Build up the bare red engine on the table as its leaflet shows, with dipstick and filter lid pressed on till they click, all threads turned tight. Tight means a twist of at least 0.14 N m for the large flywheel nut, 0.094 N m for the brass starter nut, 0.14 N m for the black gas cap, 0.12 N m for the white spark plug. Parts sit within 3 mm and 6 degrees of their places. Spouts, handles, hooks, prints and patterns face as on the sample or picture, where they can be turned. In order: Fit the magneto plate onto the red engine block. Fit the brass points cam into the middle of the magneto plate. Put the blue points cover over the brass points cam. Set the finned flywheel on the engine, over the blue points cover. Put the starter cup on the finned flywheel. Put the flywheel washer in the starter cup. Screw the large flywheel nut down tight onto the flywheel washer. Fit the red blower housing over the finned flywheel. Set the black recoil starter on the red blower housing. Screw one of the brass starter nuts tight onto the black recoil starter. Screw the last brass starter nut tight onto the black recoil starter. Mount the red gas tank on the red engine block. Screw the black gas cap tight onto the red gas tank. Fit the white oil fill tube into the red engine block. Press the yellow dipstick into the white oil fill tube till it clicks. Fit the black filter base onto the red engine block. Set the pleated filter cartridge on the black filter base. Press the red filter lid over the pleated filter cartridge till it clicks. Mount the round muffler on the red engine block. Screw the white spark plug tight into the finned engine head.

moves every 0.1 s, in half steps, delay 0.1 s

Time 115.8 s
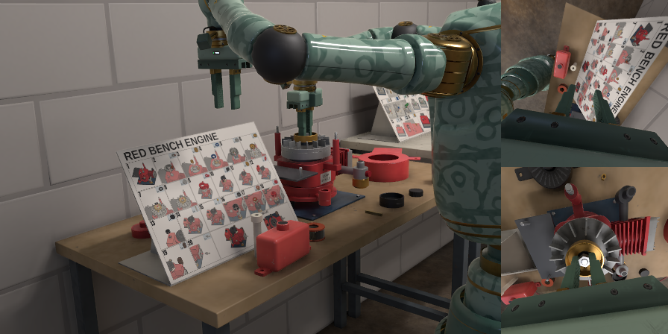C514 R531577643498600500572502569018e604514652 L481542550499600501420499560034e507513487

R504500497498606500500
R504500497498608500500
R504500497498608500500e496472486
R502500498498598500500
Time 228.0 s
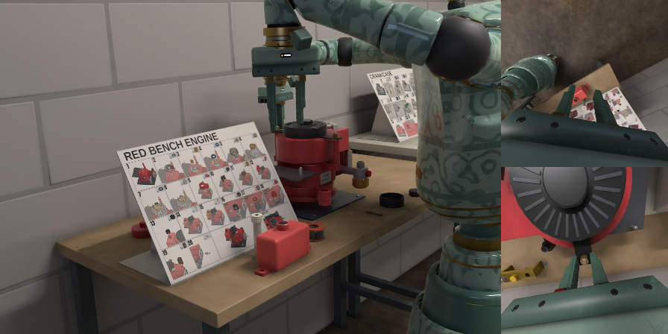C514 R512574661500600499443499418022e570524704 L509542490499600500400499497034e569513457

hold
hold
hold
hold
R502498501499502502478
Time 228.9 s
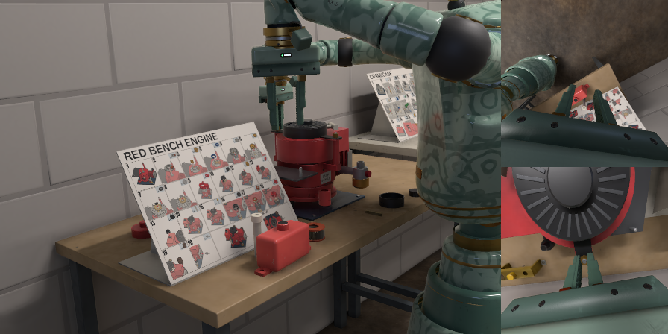C514 R512574661499600499432499427012e571524705 L509542490499600500400499497034e569513457

R500500500500610500500
R502500501498610499500
R502500501498610499500
R502500501501610498500
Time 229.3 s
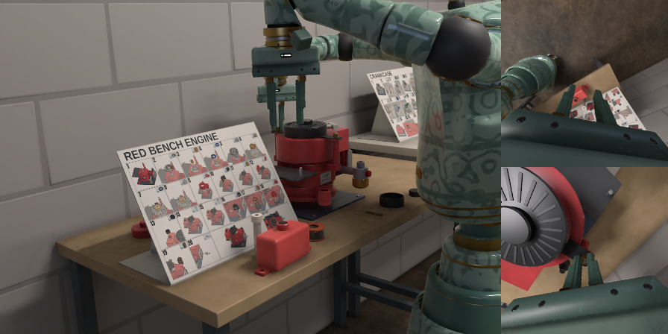C514 R512574661499600498400499501012e571519705 L509542490499600500400499497034e569513457

R502500501501610498500
R502500501498612499500
R502500501498612499500e499476497
R503500499498610499500
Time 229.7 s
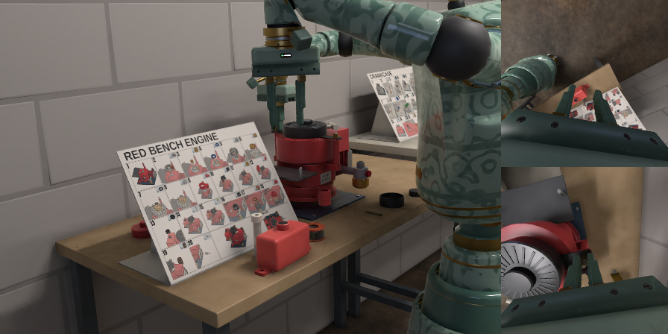C514 R512575661499600498433500575012e571516705 L509542490499600500400499497034e569513457

R503500499501610498500
R503500499499610497500
R503500499498610499500
R503500499500612500500
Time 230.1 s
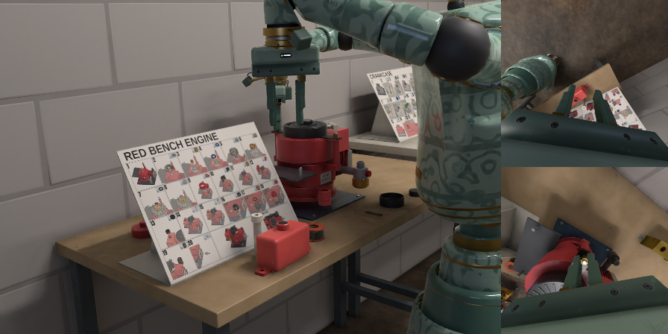C514 R512575661499600499510501599012e571511704 L509542490499600500400499497034e569513457

R503500499500606500500
R503500499498580499500e499478495
R503500499498552499500
R503500499500540500500
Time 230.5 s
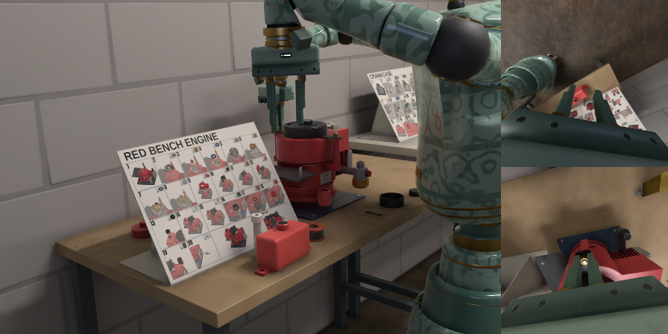C514 R512575661498600499570502571012e571506703 L509542490499600500400499497034e569513457

R503500499500536500500
R501500498500536500500
R501500498500536500500
R503500499498536499500
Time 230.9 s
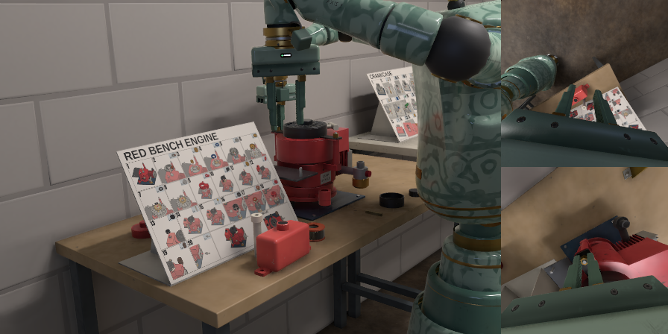C514 R512575661498600499587502549012e571504702 L509542490499600500400499497034e569513457

R503500499498536499500
R503500499500538500500
R501500498500538500500
R501500498500536500500
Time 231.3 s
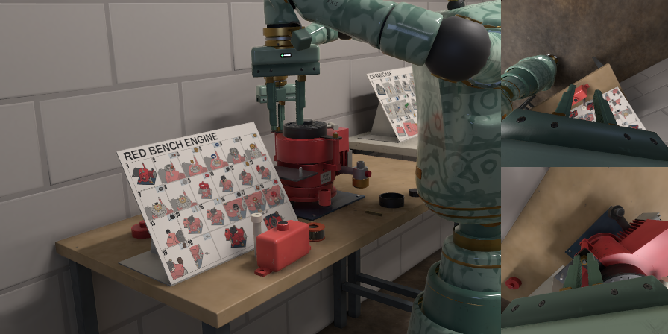C514 R512575661499600499597502523012e571503702 L509542490499600500400499497034e569513457

R501500498500534500500
R501500498500520500500
R501500498500506500500
hold
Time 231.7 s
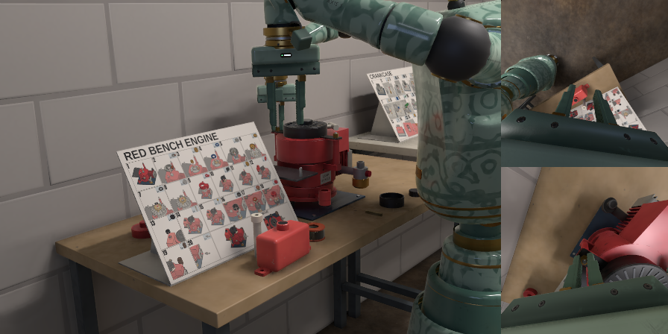C514 R512575661499600499600501503012e570501701 L509542490499600500400499497034e569513457

hold
R501500498500498500510
R501500498500490500500
R500500500500460500500
R502498501500428500500
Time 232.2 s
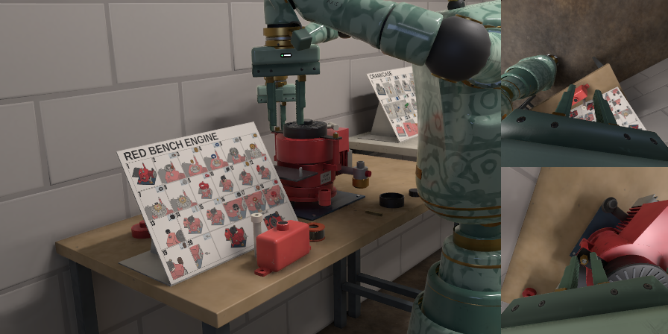C514 R512575661499600499600501506022e570501701 L509542490499600500400499497034e569513457

R502498501500412500500
R502500501500408500500
R500500500500408500500
R500498500499414502500
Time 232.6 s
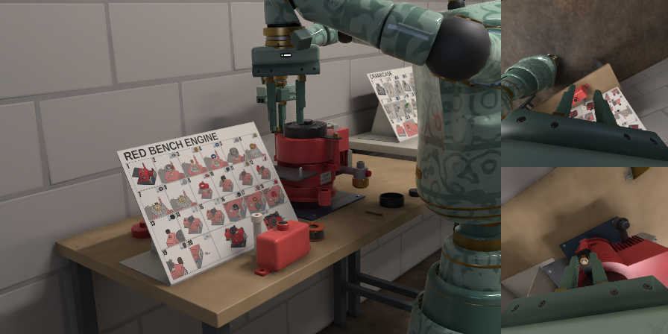C514 R512575661499600499579501562022e571506702 L509542490499600500400499497034e569513457

R500498500499448502500
R502500501500482500500
hold
hold
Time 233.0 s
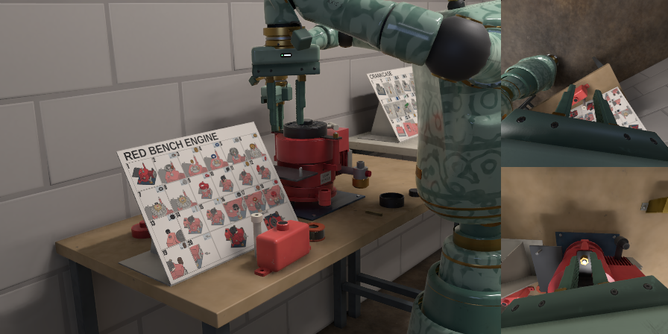C514 R512575661499600498547502588022e571508703 L509542490499600500400499497034e569513457

R500498500500500500478
hold
hold
hold
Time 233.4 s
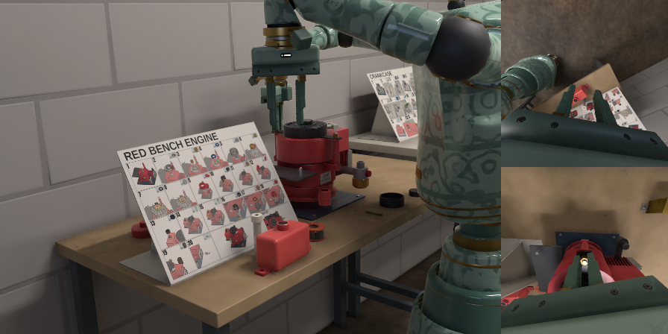C514 R512575661499600498547502588012e571508703 L509542490499600500400499497034e569513457

R501500498500504500500
R501500498500518500500
R503500499500534500500
R503500499500542500500
R503500499500544500500
